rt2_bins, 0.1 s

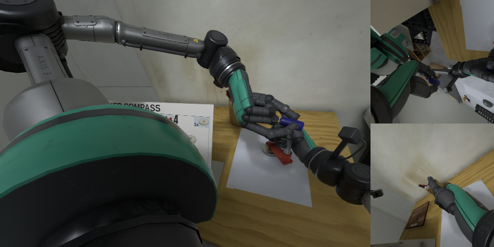R 426 377 111, -56 82 -7, 83 56 -3, 0, tips 65 95 79, 23 48 60, 5 48 61, -12 44 60, -29 43 58. L 378 264 233, 64 -72 -27, 72 44 54, 9, tips 15 -35 124, 24 -61 126, 6 -56 125, -10 -43 56, -22 -42 51. Base. Head 67 32. Camera 129 83 463, 21 78 -59, 90 -39 -20

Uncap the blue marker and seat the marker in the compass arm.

0 128 128 126 128 128 128 255 128 128 128 129 128 125 128 128 125 128 128 126 128 128 127 128 128 128 128 128 128 255 128 128 128 128 128 128 128 128 128 128 128 128 128 128 128 128 128 128 128 128
